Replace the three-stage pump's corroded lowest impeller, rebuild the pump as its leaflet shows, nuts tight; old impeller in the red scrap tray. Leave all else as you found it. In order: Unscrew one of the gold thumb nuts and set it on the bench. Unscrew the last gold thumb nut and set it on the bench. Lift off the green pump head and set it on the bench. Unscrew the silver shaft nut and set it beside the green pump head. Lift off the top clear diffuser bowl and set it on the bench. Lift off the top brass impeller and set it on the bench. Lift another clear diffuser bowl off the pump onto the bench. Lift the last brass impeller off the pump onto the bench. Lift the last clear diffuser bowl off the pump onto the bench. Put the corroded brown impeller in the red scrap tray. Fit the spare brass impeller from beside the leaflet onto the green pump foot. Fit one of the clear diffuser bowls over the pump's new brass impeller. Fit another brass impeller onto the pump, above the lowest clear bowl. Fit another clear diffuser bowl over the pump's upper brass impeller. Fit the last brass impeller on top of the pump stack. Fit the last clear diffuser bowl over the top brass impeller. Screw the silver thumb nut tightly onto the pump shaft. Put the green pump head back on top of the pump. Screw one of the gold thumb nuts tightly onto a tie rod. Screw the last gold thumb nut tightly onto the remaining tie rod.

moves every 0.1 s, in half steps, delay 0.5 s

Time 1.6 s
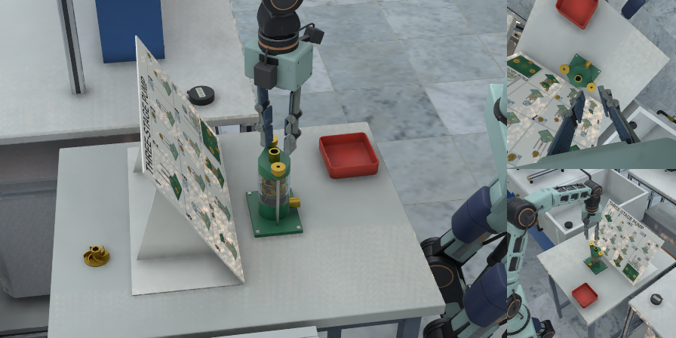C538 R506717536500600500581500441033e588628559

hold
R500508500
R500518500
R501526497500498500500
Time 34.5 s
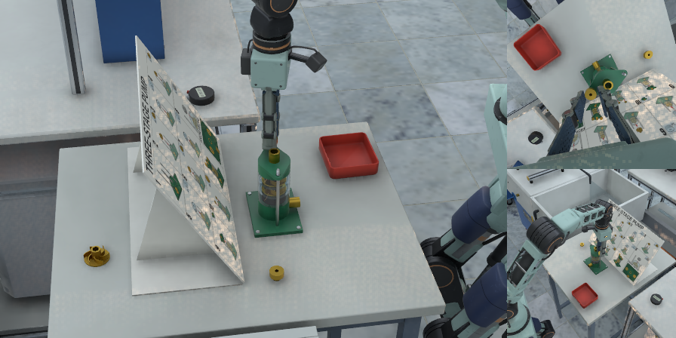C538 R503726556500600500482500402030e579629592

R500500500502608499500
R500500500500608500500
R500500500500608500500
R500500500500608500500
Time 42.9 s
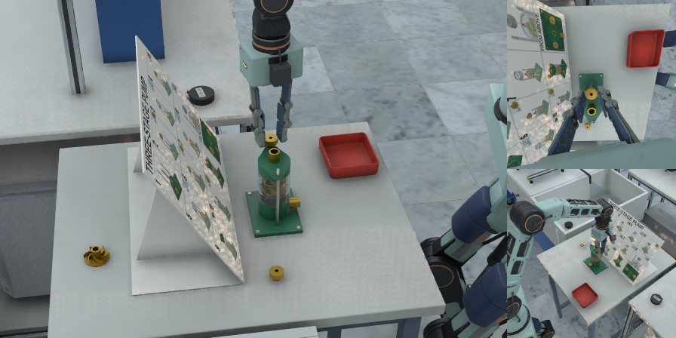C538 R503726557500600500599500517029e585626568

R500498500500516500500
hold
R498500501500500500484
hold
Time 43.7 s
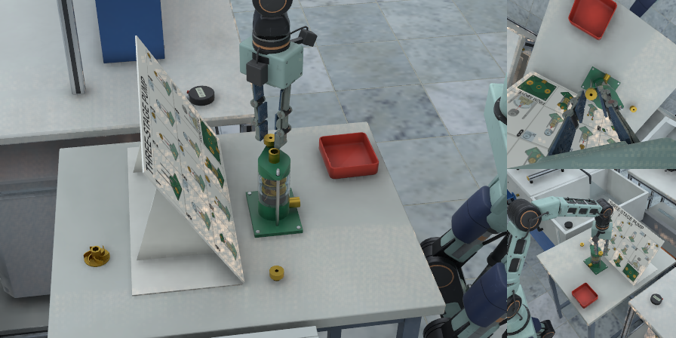C538 R503726557500600500579500439029e586627563

hold
hold
R502500499500460500500
R502500499500420500500
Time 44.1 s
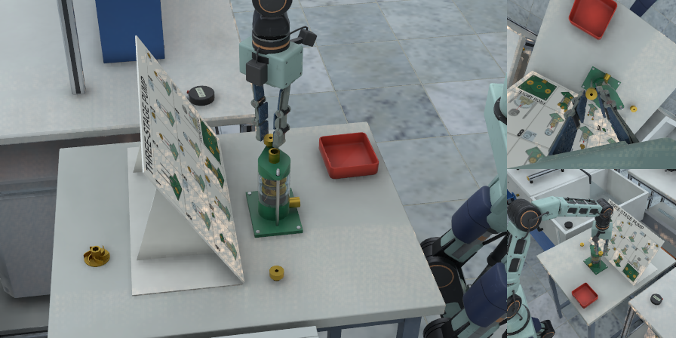C538 R503726557500600500579500439025e586627563

R500500500500402500500
R500500500500394500500
R500500500500392500500
R500500500497392499500
R500500500497392499500
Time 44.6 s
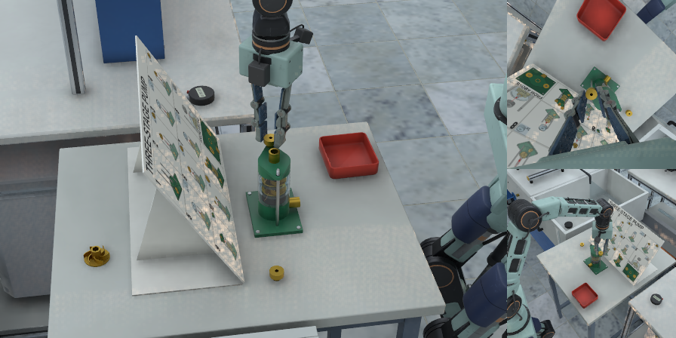C538 R503726557500600500594500465025e586627565

R500500500500392500500
R500500500500390500500
R500500500500392500500
R499500498499392498500
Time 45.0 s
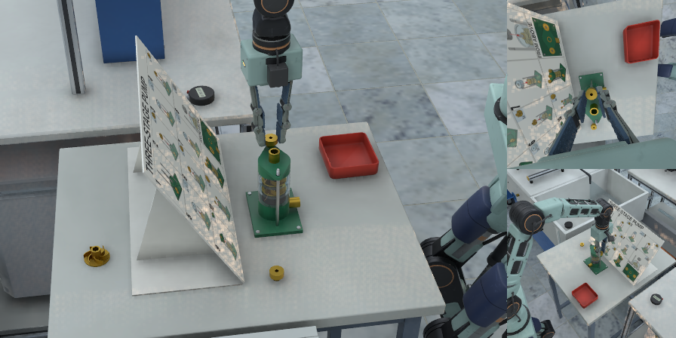C538 R503726557500600500590500544025e585626570

R499500498499390498500
R499500498498390501500
R499500498498392501500
R499500498497392499500
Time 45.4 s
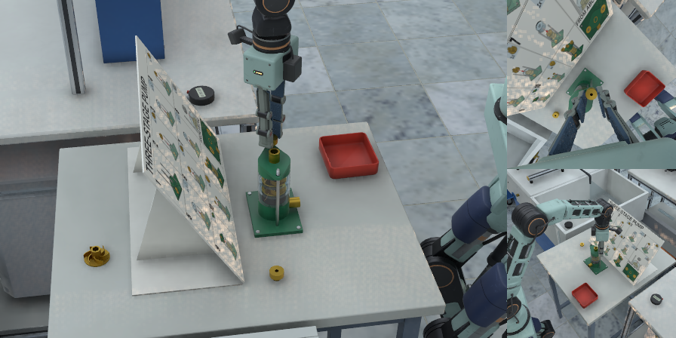C538 R503726557500600500529500596025e584626574

R499500498499390498500
R501500497499390498500
R501500497497392499500
R501500497497390499500
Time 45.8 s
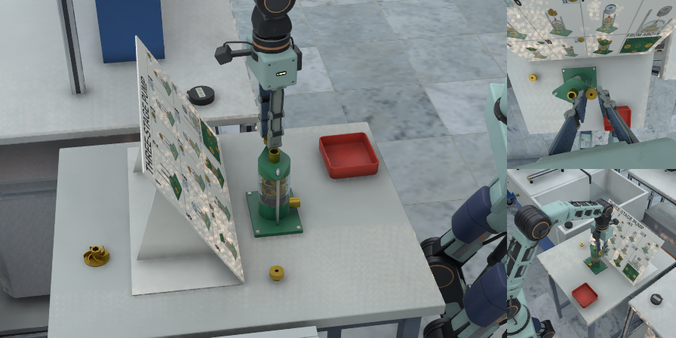C538 R503726557500600500449499586025e583626579

R501500497499390498500
R501500497499392498500
R501500497499390498500
R501500497499390498500
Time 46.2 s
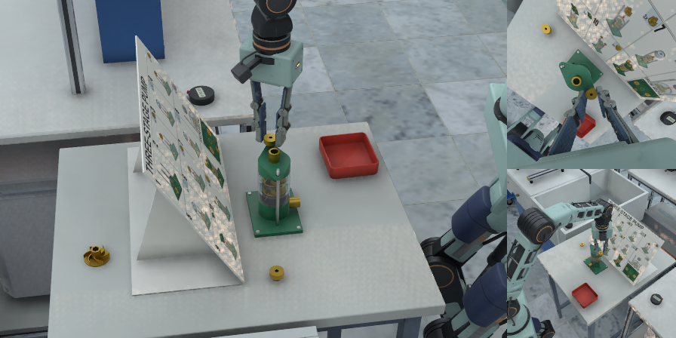C538 R503726557499600501402499521025e582626583

R501498497499394498500e493506516
R501498497499400498500
R501498497500414500510
R501498497500448500505
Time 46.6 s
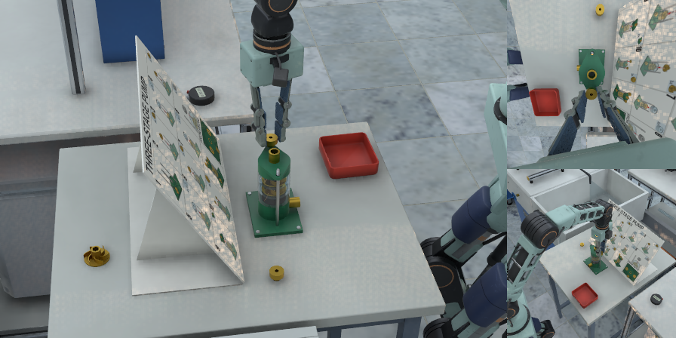C538 R503726557499600500419500441025e581627588

hold
hold
R500502500500506500500
R500502500500538500500
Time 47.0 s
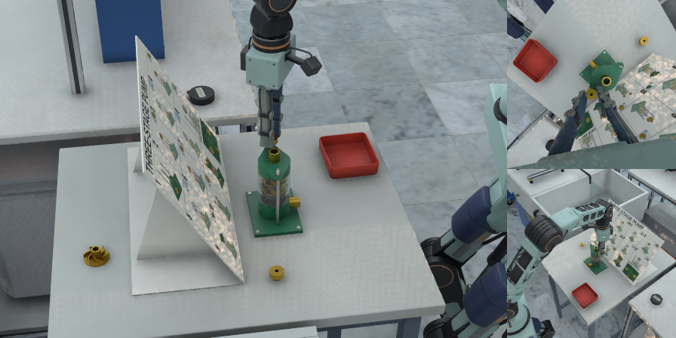C538 R503726557500600500480500402026e580628592

R500500500500572500500
R500500500500592500500
R501500502500600500500
R501500502500602500500
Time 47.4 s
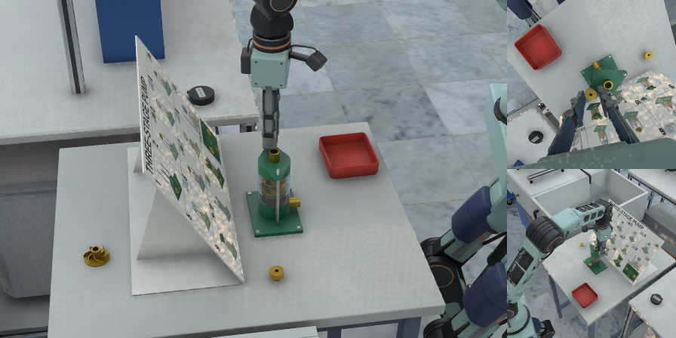C538 R503726556500600500486500401030e579628592

R500500500500604500500
R499500498500604500500
R500500500502604499500
R500500500502602499500
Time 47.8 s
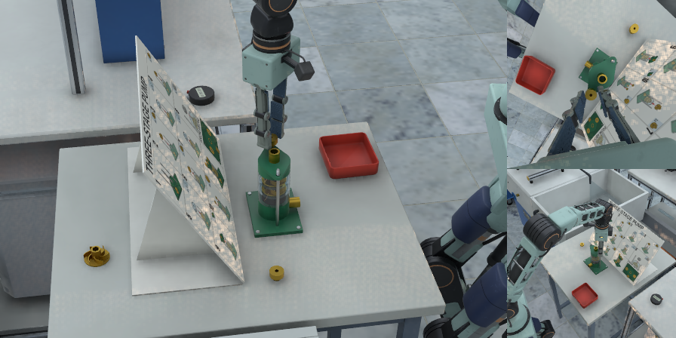C538 R503726557500600500430500429030e581627589

R500500500500602500500
R500500500500604500500
R501500502500602500500
R500500500500604500500
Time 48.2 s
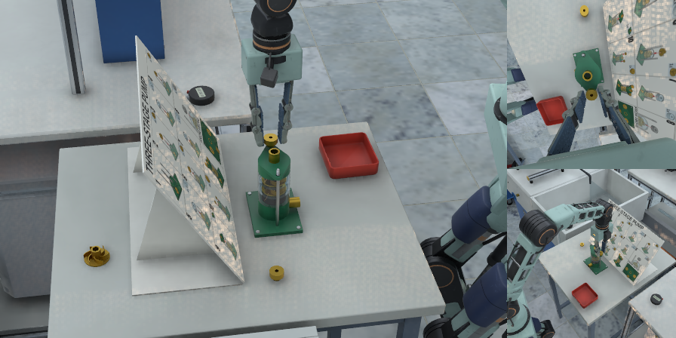C538 R503726557500600500400500501030e582626584

R500500500500604500500
R500500500502604499500
R500500500502602499500
R500500500500602500500
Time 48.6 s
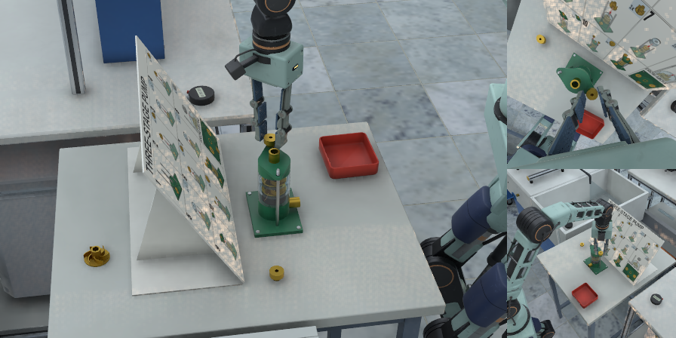C538 R503726557500600500430500571030e583626580

R500500500500604500500
R500500500500604500500
R500500500502600499500
R500500500502594499500
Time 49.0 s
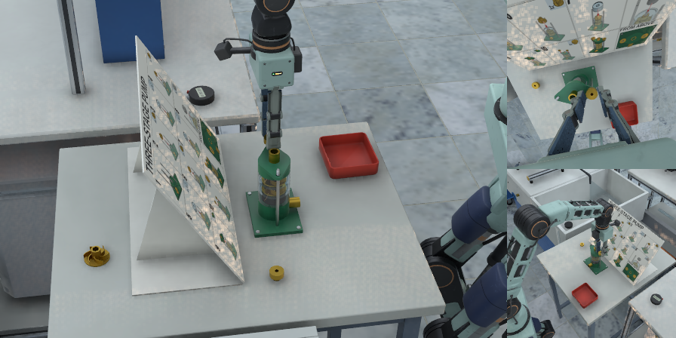C538 R503726557500600500500500600030e584626575

R500500500501582502500
R500500500501548502500
R500500500500516500500
hold
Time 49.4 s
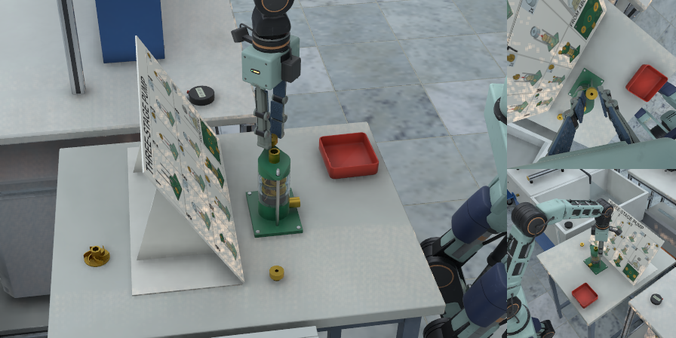C538 R503726557500600500571500571030e585626571

R500500500500500500484
hold
hold
hold
